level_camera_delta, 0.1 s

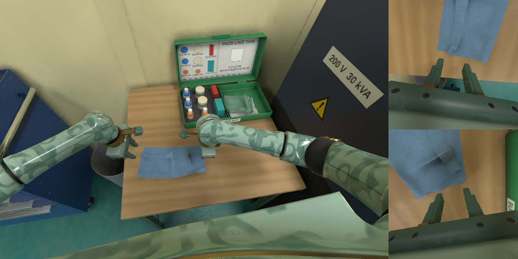R 44 637 329, -2 98 19, -6 -19 98, 40. L -235 612 312, 17 98 14, -4 14 -99, 38. Base. Head -11 56. Camera 687, 0 83 56, 100 0 0

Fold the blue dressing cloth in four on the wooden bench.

R499492493498490499500 L500500500 B500500500 E500500
